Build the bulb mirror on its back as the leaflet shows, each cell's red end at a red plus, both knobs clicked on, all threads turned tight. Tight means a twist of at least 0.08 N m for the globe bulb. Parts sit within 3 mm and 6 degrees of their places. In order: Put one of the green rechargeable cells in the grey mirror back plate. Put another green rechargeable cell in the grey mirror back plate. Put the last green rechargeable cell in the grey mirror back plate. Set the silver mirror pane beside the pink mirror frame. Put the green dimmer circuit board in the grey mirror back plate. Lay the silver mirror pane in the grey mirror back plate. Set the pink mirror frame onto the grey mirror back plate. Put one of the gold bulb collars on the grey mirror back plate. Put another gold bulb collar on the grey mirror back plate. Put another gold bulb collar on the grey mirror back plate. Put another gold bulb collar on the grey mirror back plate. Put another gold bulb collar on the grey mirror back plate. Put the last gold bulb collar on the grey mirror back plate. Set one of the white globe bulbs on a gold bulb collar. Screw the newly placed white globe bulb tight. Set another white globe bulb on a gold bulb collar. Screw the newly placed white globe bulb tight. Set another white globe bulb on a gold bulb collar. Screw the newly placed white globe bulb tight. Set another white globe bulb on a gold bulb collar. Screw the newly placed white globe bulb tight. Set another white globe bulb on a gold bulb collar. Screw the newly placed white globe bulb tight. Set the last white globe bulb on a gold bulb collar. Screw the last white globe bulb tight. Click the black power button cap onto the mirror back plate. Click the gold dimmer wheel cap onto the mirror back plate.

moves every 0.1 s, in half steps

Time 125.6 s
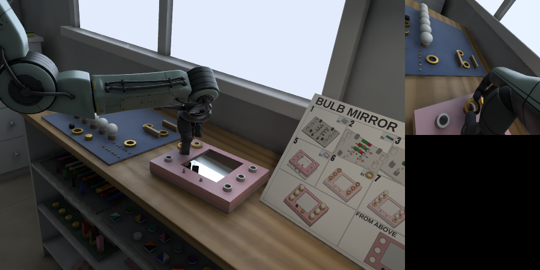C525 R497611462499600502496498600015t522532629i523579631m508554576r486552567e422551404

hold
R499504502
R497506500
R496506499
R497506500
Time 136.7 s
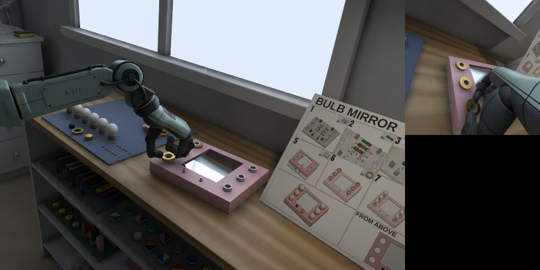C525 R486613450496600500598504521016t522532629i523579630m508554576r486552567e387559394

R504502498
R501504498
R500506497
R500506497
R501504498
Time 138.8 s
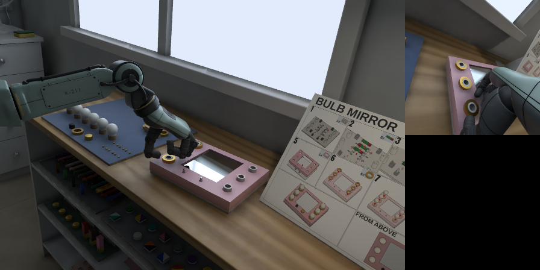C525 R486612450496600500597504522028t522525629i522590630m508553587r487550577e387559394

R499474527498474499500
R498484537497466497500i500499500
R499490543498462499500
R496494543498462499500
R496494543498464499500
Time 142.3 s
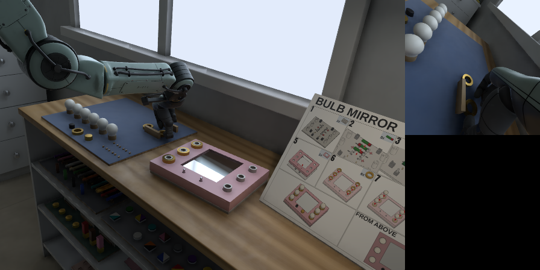C525 R479621506510599506463498593027t522525629i522589630m508553590r487548580e423546424

R501514498
Rt500499500
Rt500504500i500497501
Rt500505500i500496501
hold
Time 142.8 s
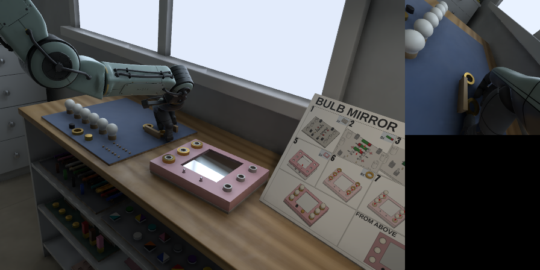C525 R479622506510599507463498593024t522527629i522588630m508553590r487548580e424545424

Rt500503500i501495500
Ri501495500
Ri501495500
Rt500502500i500495500
Rt500502500i500495500
Rt500502500
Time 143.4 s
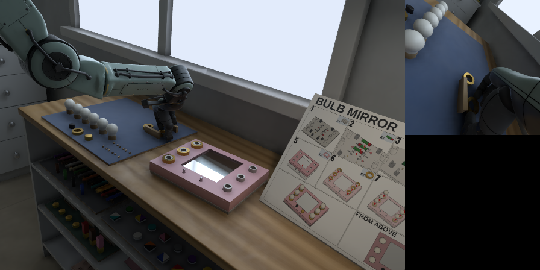C525 R479622506510599507463498593017t522531629i523583630m508553590r487548580e424545424

Rt500499499i500498499
Rt501502498i501496498m500500497r500501497
Rt501506498i501493498m500500496r500500496
hold
Rt500507499i501493499m500500496r500500497
Ri501493498m500500496r500500497
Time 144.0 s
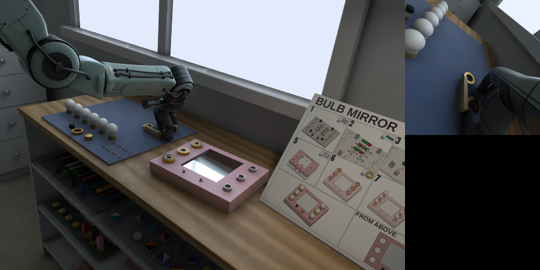C525 R479622506510599506463498593016t523532628i523581629m508553585r487548575e424545424

Ri501492498m500500496r500500497
Rt500507498m500500496r500501497
R498498499m500500496r500501497
R498488499
R505472497500504500500m500500497r500501497
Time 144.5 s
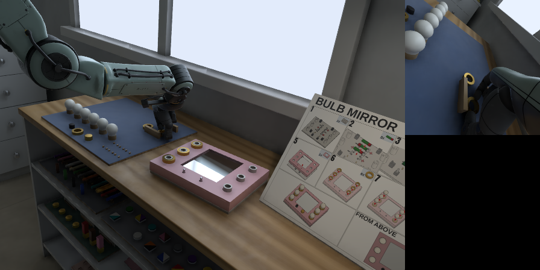C525 R479621506510599506463498593015t522533629i523581630m508553579r486549571e423546423

R510458490500514500500
R521456481499522502500m500501498r500501498
R532464470500530503500
R540470463500534503500r500501499
R544478458497534503500
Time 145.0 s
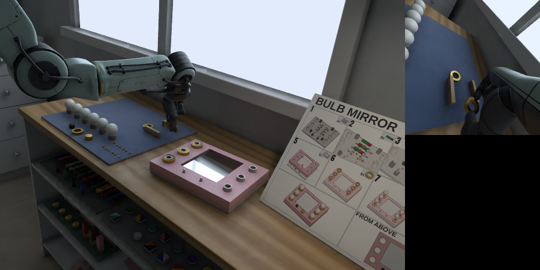C525 R486611499510599504485497599016t522533629i523581630m508554576r486551568e420549418

R547480458499534502500
R547484458499536502500
R545488457500536503500
R546490455502534501500
R546490455499534502500
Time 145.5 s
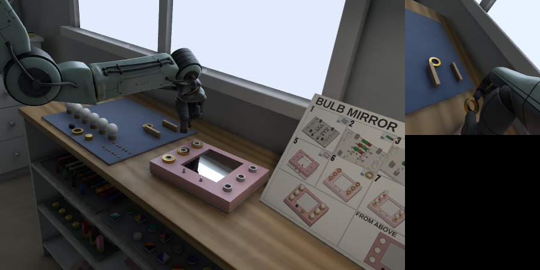C525 R499607487508600501519497598016t522533629i523581630m508554576r486551568e419551412

R548492457499534502500
R548492457500536500500
R546494455500536500500
R546496455499534502500
R546496455500534503500
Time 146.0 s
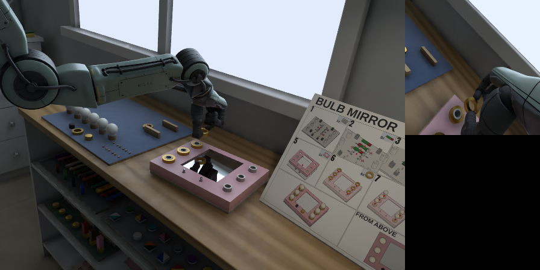C525 R512605474505600499551498586016t522533629i523581630m508554576r486551568e420551409

R549496455502534501500
R548498457500534500500
R546498455500536500500
R546498455500536500500
R548500454500534500500
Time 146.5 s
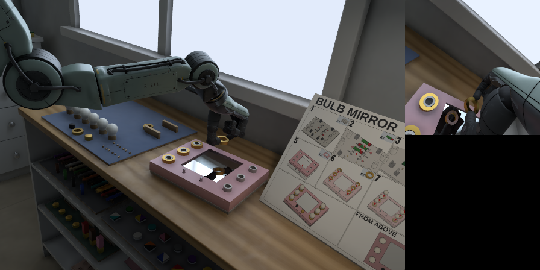C525 R525604461503600499577498563016t522533629i523581630m508554576r486551568e424550407

R548502457502534501500
R548504457503534500500
R546504455501534498500
R546506455500536500500
R545510457500534500500
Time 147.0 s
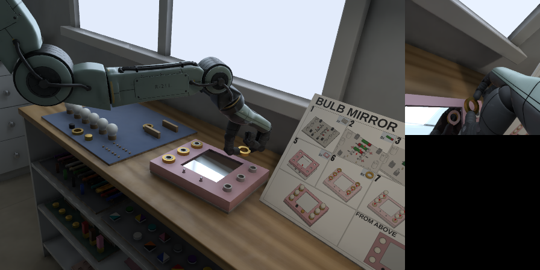C525 R539606449501600500594499534016t522533629i523581630m508554576r486551568e429547407

R535516466501526498500
R517530483500516500500
R507528495498506499500
hold
hold
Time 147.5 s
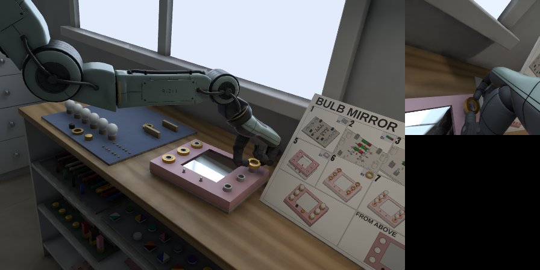C525 R544611444502600500598498521016t522533629i523581630m508554576r486551568e433545407

hold
hold
R498504499488500498500
R498506499477500497500
R499506502483500499500
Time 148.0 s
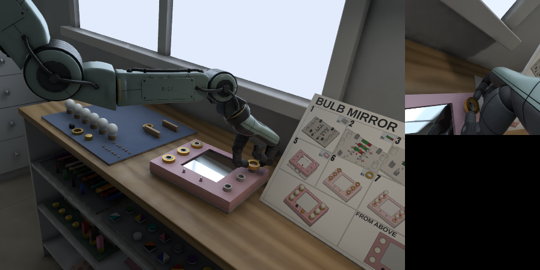C525 R544612443503600492598499521016t522533629i523581630m508554576r486551568e433545409

R499506502
R502504501498500499500
R504502498
R504502495
R502500494
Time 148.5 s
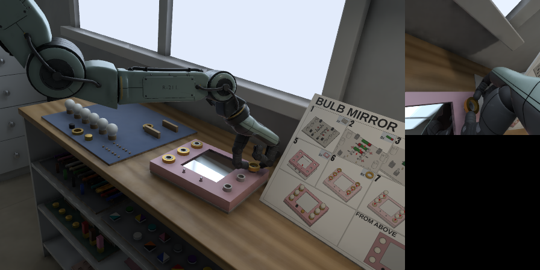C525 R544613443503599489598499521016t522532629i523581630m508554576r486551568e433544410

R498500496
R494500498
R494500501
R495502503t501507497i501493498
R497504507
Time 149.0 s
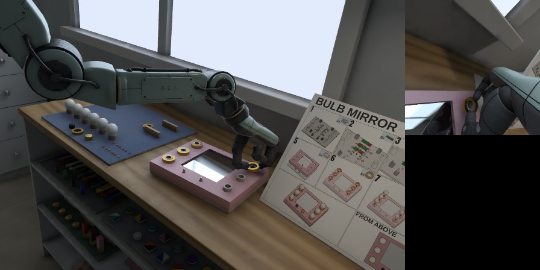C525 R544612443504599489598499521014t522534628i523580630m508554576r486551568e433545409

R499504507
R499504504
R502504501
R500506500
R500506500
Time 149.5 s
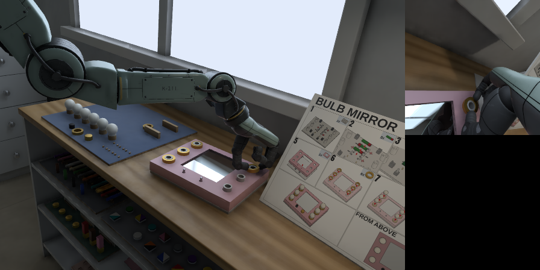C525 R544613443503599489598499521015t522533628i523580630m508554576r486551568e433545409

R499508502
R499508502
hold
hold
Rt501505499i501494498
Rt500502500i500498500
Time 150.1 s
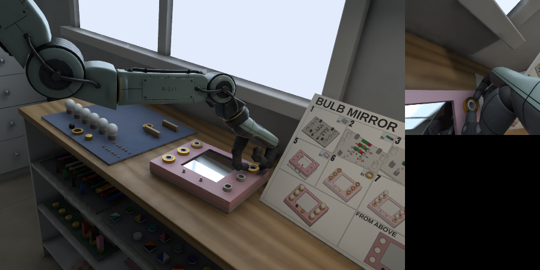C525 R544614443503599489598499521015t522533628i523580630m508554576r486551568e433545409

Rt500499500i500501500
hold
Rt500498500
Ri500501499
Rt500496501i499503500
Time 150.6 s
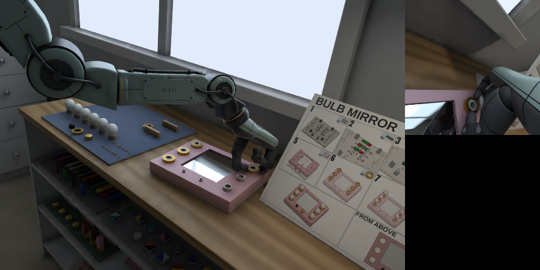C525 R544614443503599489598499521017t521532627i523582631m508554576r486551568e433545409

Rt500492502i499506500m500499504r500499503
Rt500494501m500500507r500498507
Rt501497500m500500507r500497508
R500498500t501499500m500500507r500498508
R495482503500496500500m500499506
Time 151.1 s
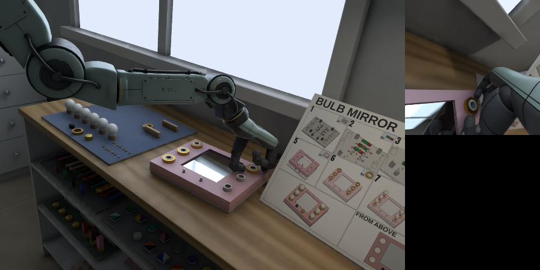C525 R544614443503599489598499521027t522525629i522588631m508553584r487548576e433545409

R490468510500490500500t500499500m500499505r500500503
R477472522502478501500
R464484535502468501500r500500501
R457490540502464501500m500500501
R456494542502462501500
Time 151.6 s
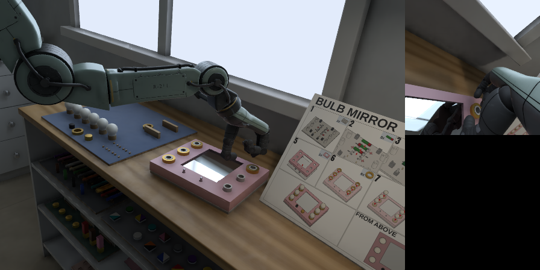C525 R536608450505599491590499543027t522524629i522588631m508552589r486548579e427548408

R459494541502462501500
R457496540503464503500
R459498541503464503500
R458498543503462503500
R456498542503462503500
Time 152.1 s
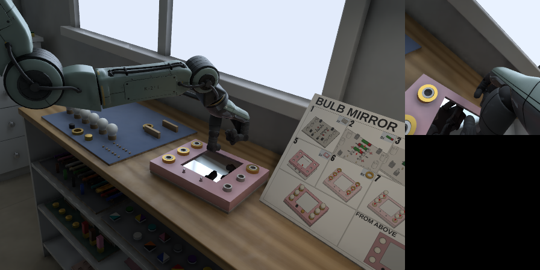C525 R524607462508600494569499572027t522524629i522588631m508552590r486548580e423550408

R457500540503462503500
R459500541500462503500
R459498541500464503500
R459498541503464503500
R459500541502462504500
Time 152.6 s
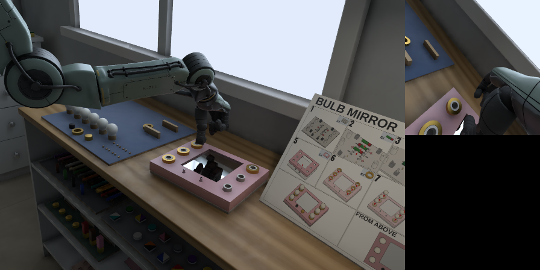C525 R512607474508600498539499592027t522524629i522588631m508552590r486548580e422550409

R459500541502462504500
R458502543502462504500
R458502543500464503500
R459500541500464503500
R459502541500462503500
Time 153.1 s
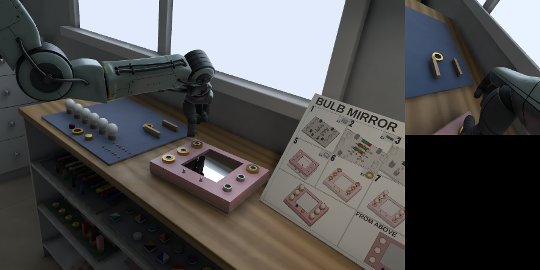C525 R500607486506600501504499600027t522524629i522588631m508552590r487548580e425548414

R459502541500462503500
R458502543502464504500
R459502541500464503500
R459502541500464503500
R459502541500464503500
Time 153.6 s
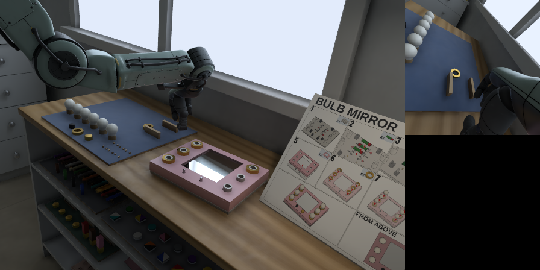C525 R489608498503600503468499595027t522524629i522588631m508552590r486548580e430543422

R459502541500464503500
R459502541500462503500
R459504541497462503500
R458504543497464503500
R458504543500464503500
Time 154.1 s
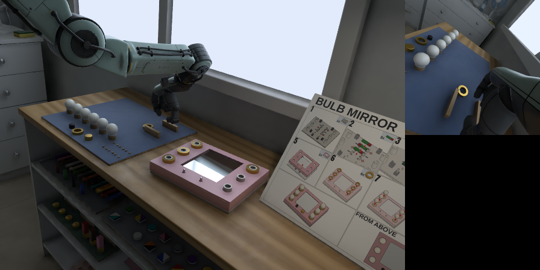C525 R477609509500600502436499577027t522524629i522588631m508552590r486548580e435534434

R463504539500466503500e521444553
R478502524500480500500e515460535
R492500507500494500500
hold
hold
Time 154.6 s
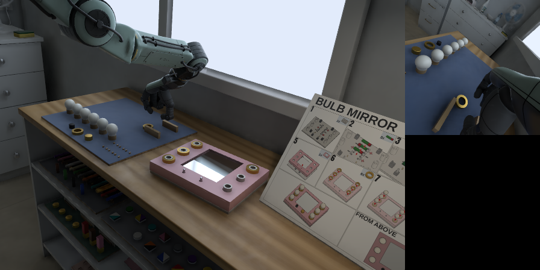C525 R471610515499600502425498566027t522524629i522588631m508552590r486548580e438526442

hold
hold
hold
R500498500e497510497
Re494522495
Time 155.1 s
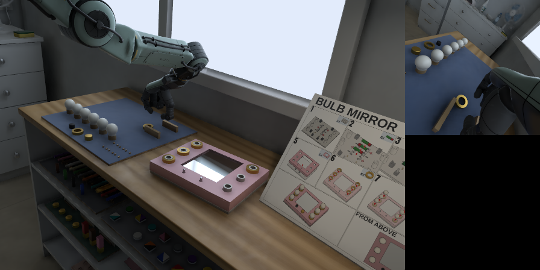C525 R471610515499600502425498566027t522524629i522588631m508552590r486548580e438527442

Re492532494
Re495536493
R502498501e495540493
Re495542493
Re494544495
